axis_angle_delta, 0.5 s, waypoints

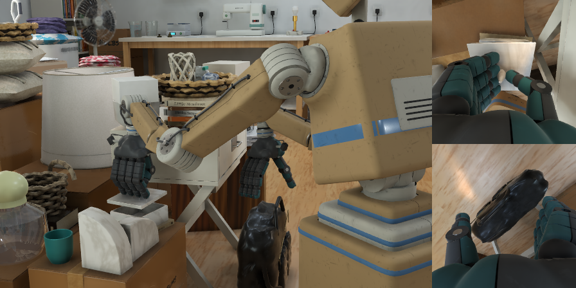R 614 -84 400, -17 0 -99, 0 100 0, 156, tips 0 -96 181, 43 93 184, 14 93 184, -14 93 184, -43 93 184. L 681 390 461, 1 0 -100, 50 -86 0, 10, tips 0 17 176, 43 -20 182, 14 -20 182, -14 -20 182, -43 -20 182. Camera -876 1029 982, 84 -50 -22, -52 -86 -2

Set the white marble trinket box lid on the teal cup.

right position: 0.0 0.0 0.0
left position: -2.8 19.0 2.0; rotation: 0.65 0.39 0.65 3.3; gripper: 0.0; thumb: 0.0 -1.7 -0.7; index: 0.0 0.9 -0.3; middle: 0.0 1.0 -0.3; ring: 0.0 0.8 -0.3; little: 0.0 0.9 -0.3
